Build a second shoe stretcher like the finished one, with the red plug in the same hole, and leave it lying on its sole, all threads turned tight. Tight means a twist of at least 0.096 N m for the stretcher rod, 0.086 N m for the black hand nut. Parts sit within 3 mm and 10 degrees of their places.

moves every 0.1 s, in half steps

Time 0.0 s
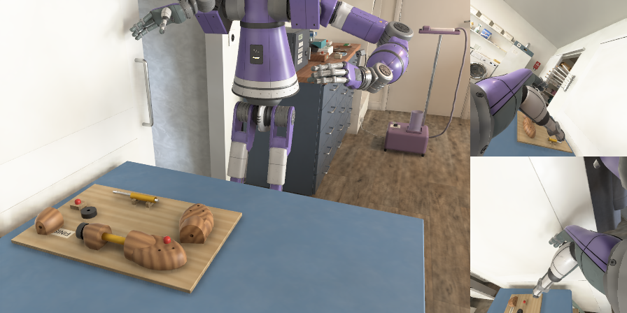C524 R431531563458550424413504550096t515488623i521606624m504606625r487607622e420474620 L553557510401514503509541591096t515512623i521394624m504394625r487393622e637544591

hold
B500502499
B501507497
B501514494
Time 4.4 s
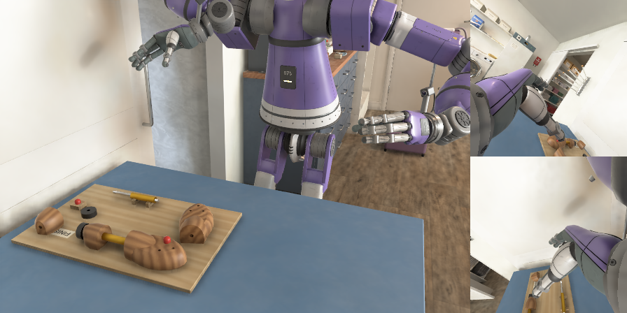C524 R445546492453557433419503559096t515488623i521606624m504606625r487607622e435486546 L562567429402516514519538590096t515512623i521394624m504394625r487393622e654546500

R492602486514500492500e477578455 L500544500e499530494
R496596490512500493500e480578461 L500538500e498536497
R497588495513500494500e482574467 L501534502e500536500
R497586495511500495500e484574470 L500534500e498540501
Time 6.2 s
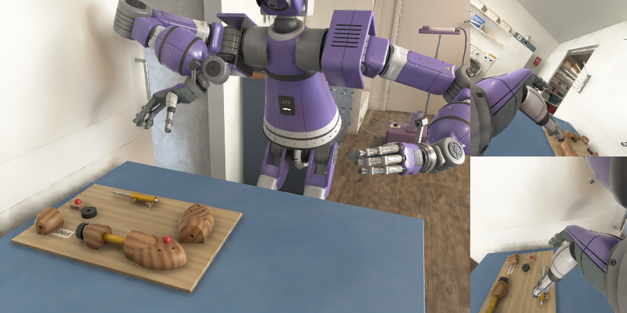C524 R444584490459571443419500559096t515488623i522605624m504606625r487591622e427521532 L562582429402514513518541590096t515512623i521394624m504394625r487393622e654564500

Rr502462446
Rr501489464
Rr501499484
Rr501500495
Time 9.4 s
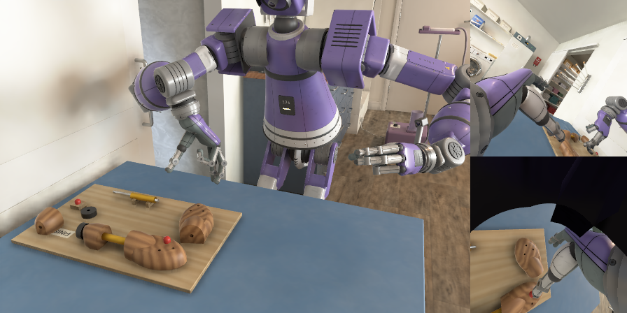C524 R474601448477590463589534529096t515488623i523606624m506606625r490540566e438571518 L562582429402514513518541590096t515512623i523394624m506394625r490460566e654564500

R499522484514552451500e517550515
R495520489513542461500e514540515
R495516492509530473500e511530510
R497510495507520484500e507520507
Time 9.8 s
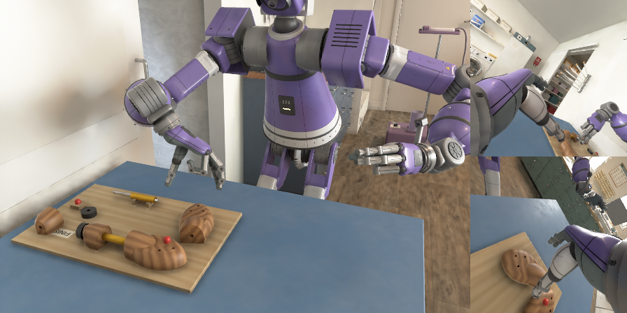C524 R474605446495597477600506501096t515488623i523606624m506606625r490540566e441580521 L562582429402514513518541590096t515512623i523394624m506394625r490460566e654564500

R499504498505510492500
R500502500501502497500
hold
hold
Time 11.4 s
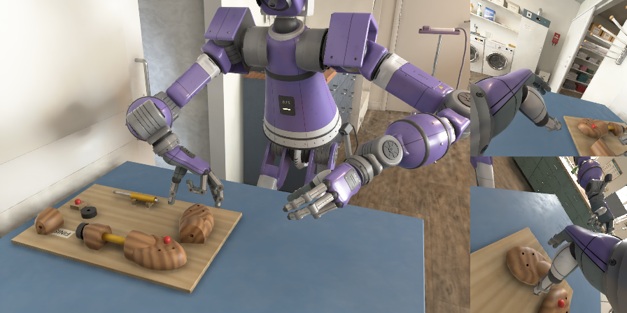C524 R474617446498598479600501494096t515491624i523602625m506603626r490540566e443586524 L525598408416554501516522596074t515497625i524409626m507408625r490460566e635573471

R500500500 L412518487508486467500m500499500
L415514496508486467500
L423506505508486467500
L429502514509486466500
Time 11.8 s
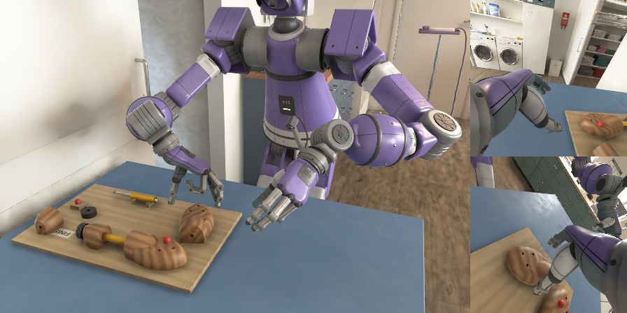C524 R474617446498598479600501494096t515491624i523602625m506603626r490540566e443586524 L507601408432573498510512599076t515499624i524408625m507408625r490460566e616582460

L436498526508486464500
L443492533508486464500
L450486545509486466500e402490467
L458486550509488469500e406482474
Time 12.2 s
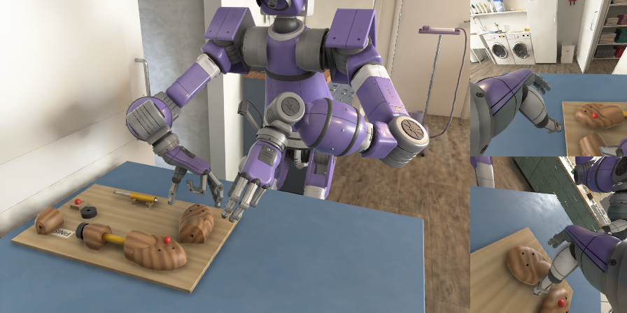C524 R474617446498598479600501494096t515491624i523602625m506603626r490540566e443586524 L496600416452588498502504600076t515499624i524408625m507408625r490460566e594583452

L467492549506490472500
L477504543506492475500
L488518526505494485500
L495522510501498494500
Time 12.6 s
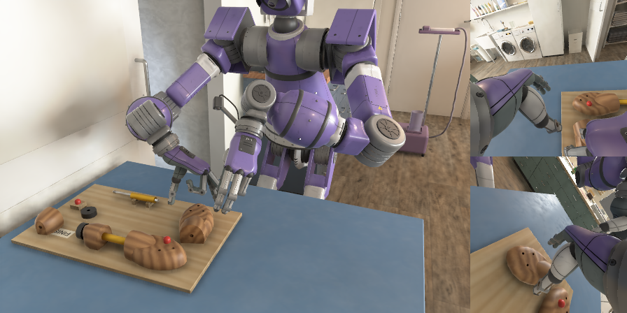C524 R474617446498598479600501494096t515491624i523602625m506603626r490540566e443586524 L492602424465594499497500600076t515499624i524408625m507408625r490460566e580582450

L499518503
L501506502500500500500
hold
L500500500
R500502500t500501501i500499500m500499500
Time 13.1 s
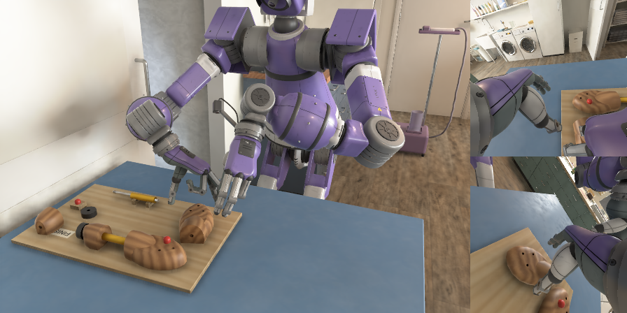C524 R474617446498598479600501494096t515491624i523602625m506603626r490540566e443586524 L492603424466594499497500600076t515499624i524408625m507408625r490460566e580583451

R500514500
R503530501501500497500
R503542501
R500548500
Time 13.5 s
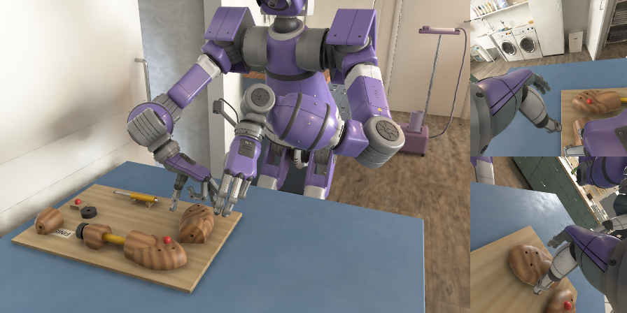C524 R475623446499598479600500495093t515492624i523597627m506602626r490540566e444588525 L492603424466594499497500600076t515499624i524408625m507408625r490460566e580583451

R500544500
R500538500
R500524500
R500514500
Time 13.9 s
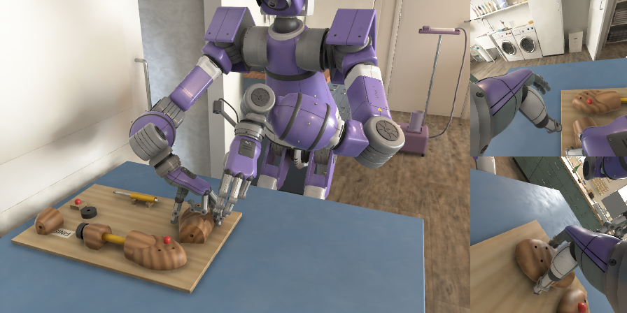C524 R474631446499598479600500495093t515492624i523597627m506602626r490540566e446590526 L492603424466594499497500600076t515499624i524408625m507408625r490460566e580583451

R500506500
hold
hold
Rt500505500i501502499m500496500
Ri501502499
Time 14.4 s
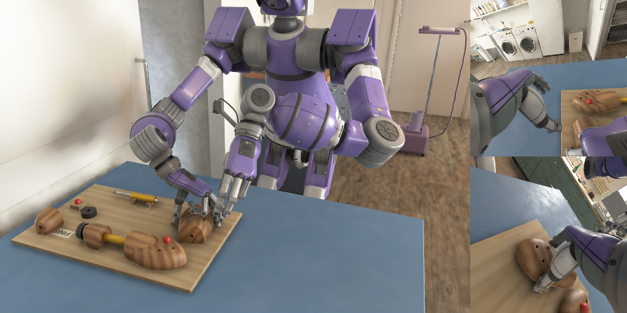C524 R474632446499598479600500494088t515495625i523596627m506600625r490540566e446591526 L492603424466594499497500600076t515499624i524408625m507408625r490460566e580583451

Rt500504500m500496500
Rt500499500i500508498m500495500
hold
Rm500495500
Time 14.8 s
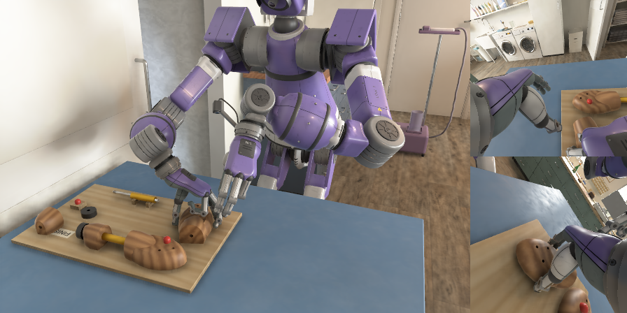C524 R474632446499598479600500494088t515495625i523602625m506594625r490540566e446591526 L492603424466594499497500600076t515499624i524408625m507408625r490460566e580583451

Rm501495500
Rm501495500
Rm500495500
Rt500510501i500496501r500500499
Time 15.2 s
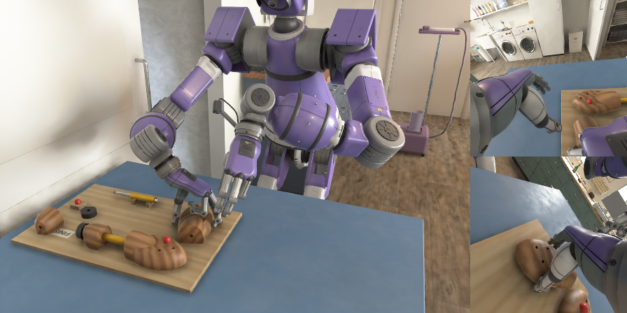C524 R475632446499598479600500494087t515495625i523603625m507590626r490540566e446591526 L492603424466594499497500600076t515499624i524408625m507408625r490460566e580583451

Rt501534501i499484504m499485498r500500497
Rt503555493i499473504m500475495
Rt503559489i499474502m500469493r500500497
Rt504558488i499476501m500468492r500500497
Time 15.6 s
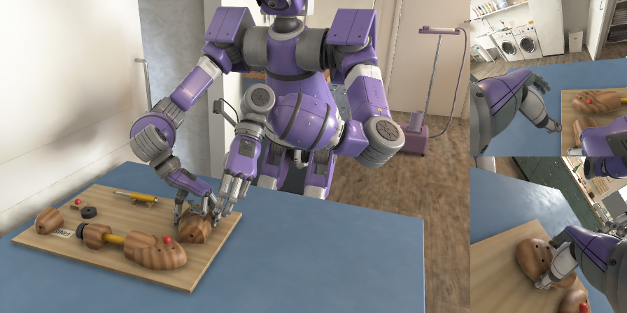C524 R475631446499598479600500494077t515500625i523593628m506589626r490540563e446591526 L492603424466594499497500600076t515499624i524408625m507408625r490460566e580583451

R500502500m499469492r500500497
Rt504560487i498478501r500500497
Rm499471492r500500497
R500498500
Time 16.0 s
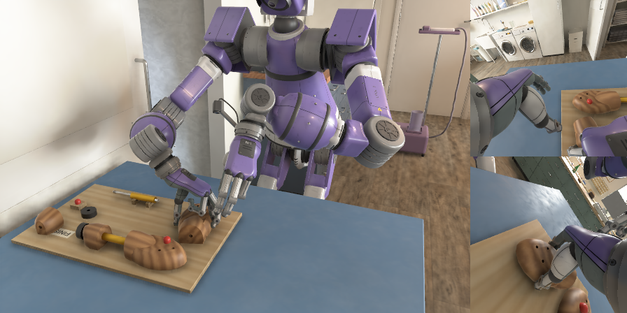C524 R474631446499598479600500494076t515499625i523593628m505589626r490540559e446591526 L492603424466594499497500600076t515499624i524408625m507408625r490460566e580583451

R500492500m500471492r500501498
R500484500
R500478500
R500474500r500501499
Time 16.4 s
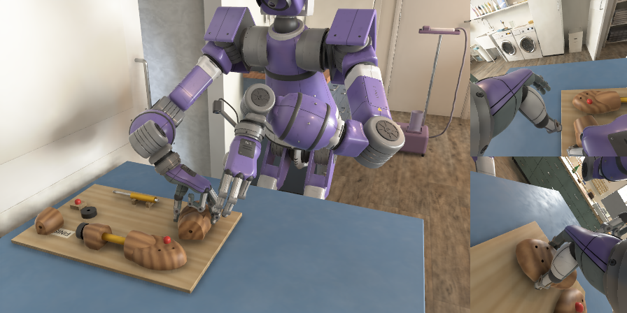C524 R474628446499598479600500494076t515499625i523593628m505589626r490541557e446590525 L492603424466594499497500600076t515499624i524408625m507408625r490460566e580583451

R500472500
R500478500501514497500
R500490500499540491500r500501499
R501498502499558487500 L500500500
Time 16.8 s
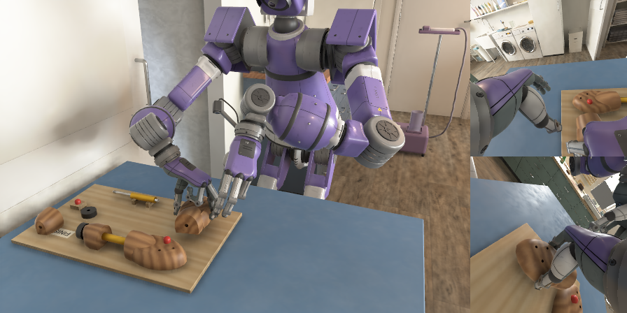C524 R474625446499598479597496475076t515499625i523593628m505589626r490543556e444591528 L492603424466594499497500600076t515499624i524408625m507408625r490460566e580583451

R501498502499562487500
R500498500499562487500
R500498500499562487500
R500500500499562487500
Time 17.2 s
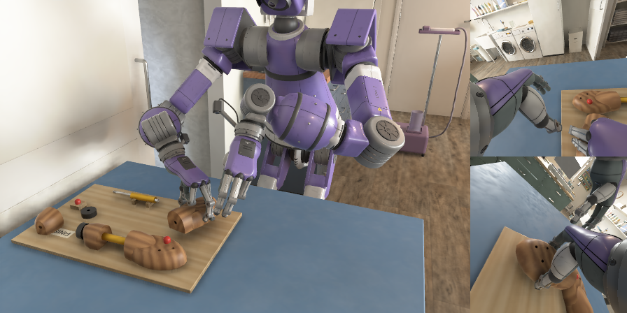C524 R474625446499598479573487433076t515499625i523593628m505589626r490543556e444597539 L492603424466594499497500600076t515499624i524408625m507408625r490460566e580583451

R503500501499562487500
R500498500499562487500
R500498500499562487500
R500500500499562487500
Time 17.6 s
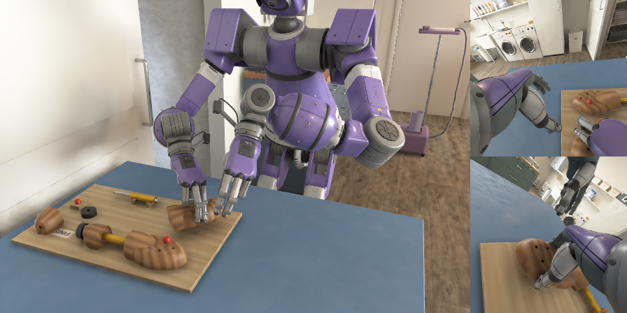C524 R474625446499598479534481408076t515499625i523593628m505589626r490543556e449604546 L492603424466594499497500600076t515499624i524408625m507408625r490460566e580583451

R503500501499562487500
R496500498504550495500
R486504492511526507500
R477508486518510517500
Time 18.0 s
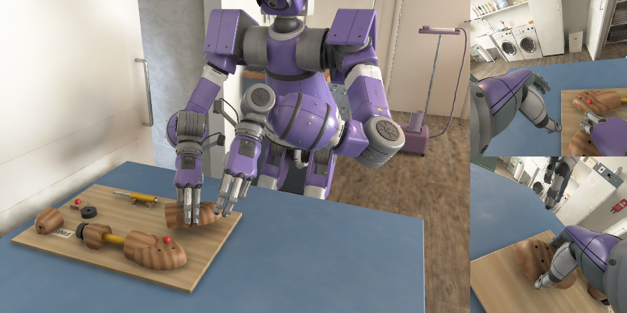C524 R472626445494599485505485401076t515499625i523593628m505589626r490543556e457609545 L492603424466594499497500600076t515499624i524408625m507408625r490460566e580583451

R472514485522504524500t503560487
R474516488521504522500
R481520493514502515500
R491520496507500507500
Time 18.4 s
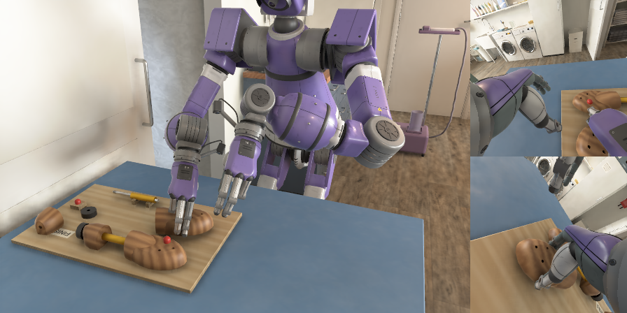C524 R467630443480598498504498400076t514499625i523593628m505589626r490543556e457606537 L492603424466594499497500600076t515499624i524408625m507408625r490460566e580583451

R496516498
R500508500
R501504502
hold
R500500500
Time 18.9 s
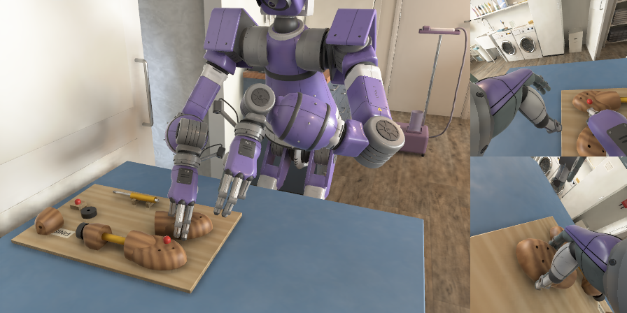C524 R466631443480598498504499400076t514499625i523593628m505589626r490543556e457606537 L492603424466594499497500600076t515499624i524408625m507408625r490460566e580583451

hold
Rt501531499i499489501m501485497
Rt501500500i500501500m500499500
Rt500499500m500501500
R500500500t500500501i500502499m500502500
Rt500500501m500502500
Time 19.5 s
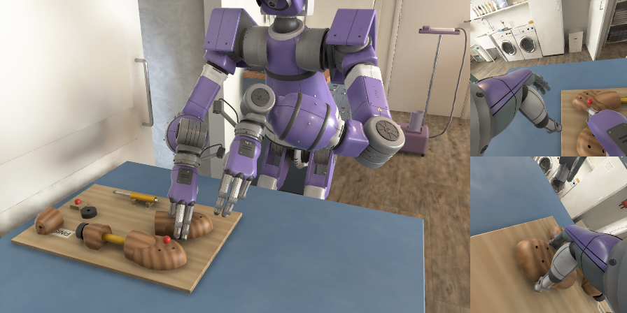C524 R466631443479598498504499400082t514496625i523593628m506590626r490543556e457606537 L492603424466594499497500600076t515499624i524408625m507408625r490460566e580583451

Rm500502500
hold
Ri500503499
hold
Ri500504499
Rt501503501
Ri501504499
Rt501503500i501504499
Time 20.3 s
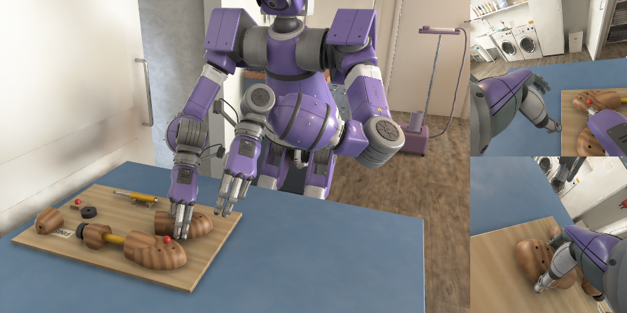C524 R466631443479598498504499400083t514495625i523594628m506592626r490543556e457606537 L492603424466594499497500600076t515499624i524408625m507408625r490460566e580583451

R500494500t501503500 L503494498
R500480500t501503500i500504499 L508484495
R500462500 L498482501
R498450504500502500500i500501500 L475490516
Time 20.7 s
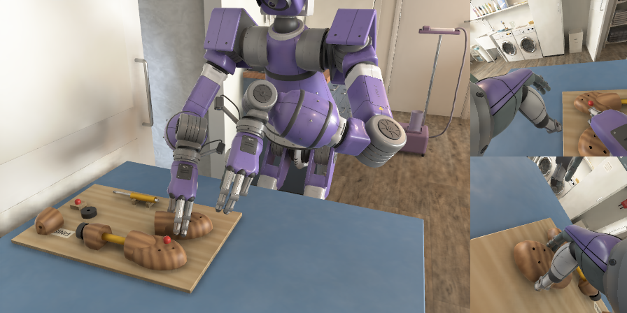C524 R467627443479598498504499400081t515498625i523595627m506592626r490543556e457605536 L492600424466594499497500600076t515499624i524408625m507408625r490460566e580582450

R487450513500506496500t500503500i501504498m501495500r500497510 L448502530
R470460528500510488500t500508500i501498498m501489500 L428512540e430502508
R453474546498516482500t500509499i501497498m500488499 L419520544e422502515
R439484561498520478500t500508499m500488499 L418524546e420504524
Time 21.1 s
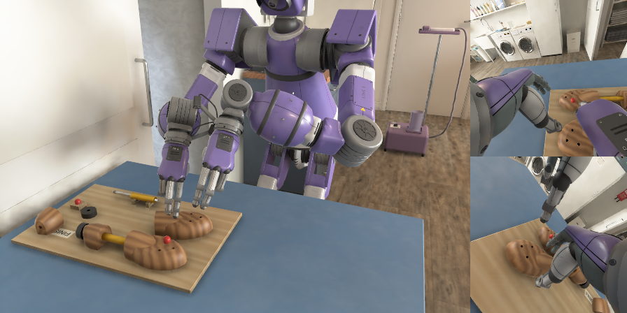C524 R461618449487599499496498400068t515505625i524592627m507583626r490540565e453604539 L478603431466594499497500600076t515499624i524408625m507408625r490460566e565582452

R434490567497522476500t500508500i500494499m500488500 L420526545500500500500e425506528
R433492570496524474500t500511500i500489500m500490500 L418528546e423504531
R432492568496524474500t500511500i500489500m500495500 L427532541e433504532
R432492568497524476500t500510500i500489500m500497500 L442534532
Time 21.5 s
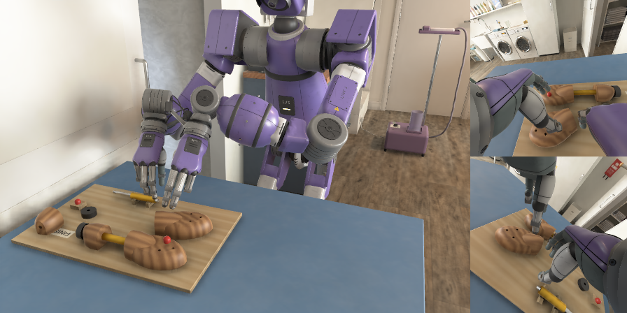C524 R447616464506600496478497403045t515517625i524582626m506571625r490540566e448605555 L461609441466594499497500600076t515499624i524408625m507408625r490460566e549583459

R439498561498520478500t500504500i500488500 L463536521
R450508552498518482500t500503500i500493500m500499500 L481536512
R467520535500512488500t500503500i500494500 L495526503
R483528515501506494500t500503499i500499499m500498499
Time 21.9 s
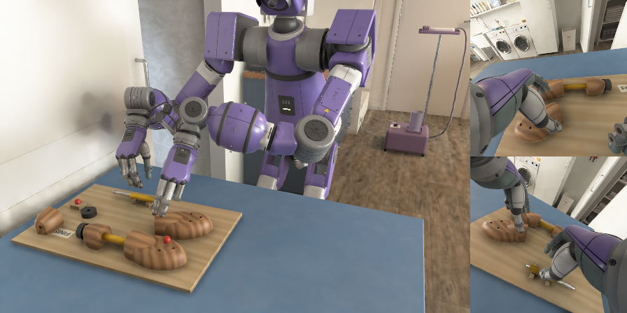C524 R436618475519598493465500406034t515522625i524572626m506569625r490540566e447604567 L455616444466594499497500600076t515499624i524408625m507408625r490460566e545586463

R493524504t501509498i499496499m500496499r500500498
R498512501500500500500t500501500i500499500m500501500r500500501
Rm500502501r500500501 L500500500
hold
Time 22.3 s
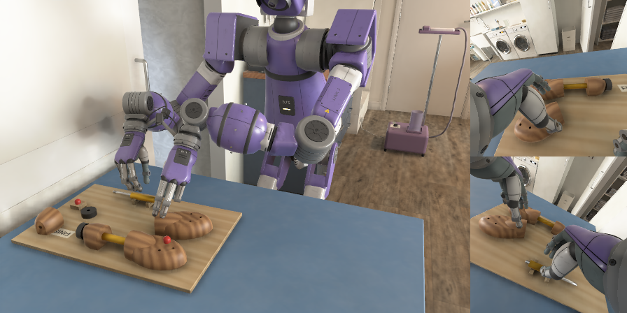C524 R435621476520598493465500406029t515526624i524570625m506569625r490540566e448605568 L455616444466594499497500600076t515499624i524408625m507408625r490460566e545586463

hold
R498512501t500501500i500499500m500499500 L499516498t500496500i500503500m500502500
R498524501t501506499i500497499m500497499r500500499 L497532499t501482500i499509500m500508499r500500498
R498532501t500502500i500498500m500497500r500500499 L497544499t500495500i500503500m500503500r500500499
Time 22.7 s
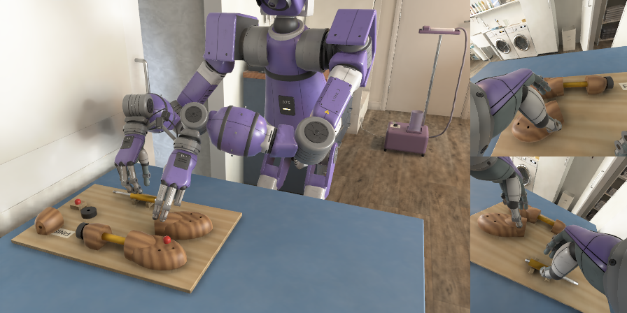C524 R435623476520598493464500407027t515526624i524569625m506568625r490540566e448605569 L455620444466594499497500600067t515493625i524411625m507410625r490460566e546587464

R498534501t500504500i500498500m500498500 L497548499t500503500r500500501e504512510
R498532501t500508498i499496499m500496499r500500498 L499546498r500500501e503510508
R500526500t500501500i500499500m500499500r500500501 L500540500e503512508
R500518500t500497500m500501500r500500501 L500528500i500499500e501510506
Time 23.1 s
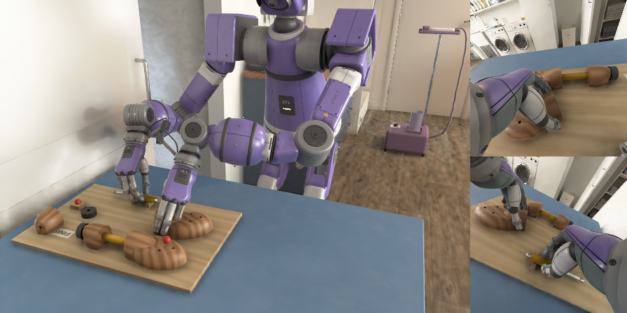C524 R435630476520598493465500406018t515532623i523565625m506564625r490540565e451607571 L455630443466594499497500600069t515495625i524411625m507411625r490460566e546590466

R500512500t500495501 L500514500e500504504
L500506500e501502502
Le500502500
hold
